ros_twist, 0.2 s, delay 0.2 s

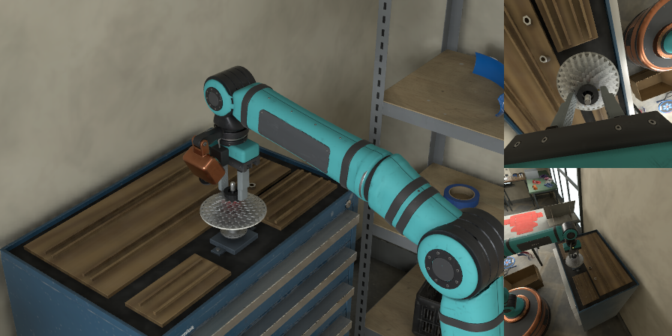R 644 -343 132, 0 0 -100, -88 48 0, 46. Camera 216 1048 1073, 23 -82 -52, -96 -26 -1

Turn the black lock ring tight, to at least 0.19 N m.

twist: {linear: {x: 0.004, y: 0.001, z: 0.003}, angular: {x: 0.00, y: 0.00, z: 0.02}}
gripper: {position: 0.006}
